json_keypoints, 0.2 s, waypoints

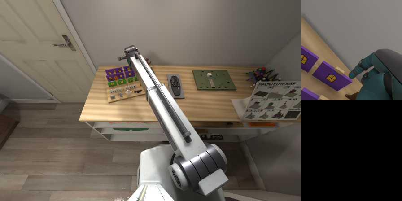R 811 345 139, 0 1 -100, 97 23 1, 27, tips 21 14 122, 21 83 122, 6 29 74, -8 26 70, -17 29 63. Base. Head 0 57. Camera 24 172 799, 54 0 -84, 0 -100 0
{"arm": {"points": [810.2, 343.9, 259.2, 787.8, 339.2, 139.1, 833.6, 350.0, 139.4], "thumb": [20.7, 13.9, 121.6], "index": [20.6, 83.2, 122.4], "middle": [5.5, 28.8, 73.7], "ring": [-8.1, 26.2, 70.3], "little": [-17.4, 28.8, 63.1]}, "base": [0.0, 0.0, 0.000], "head": [0.000, 1.000]}

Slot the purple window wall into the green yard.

{"arm": {"points": [809.8, 401.0, 262.8, 787.8, 395.6, 142.7, 833.0, 407.6, 142.9], "thumb": [20.6, 14.2, 121.6], "index": [21.4, 83.5, 122.3], "middle": [5.5, 28.8, 73.6], "ring": [-8.4, 25.6, 68.5], "little": [-16.7, 29.5, 64.4]}, "base": [0.0, 0.1, 0.000]}
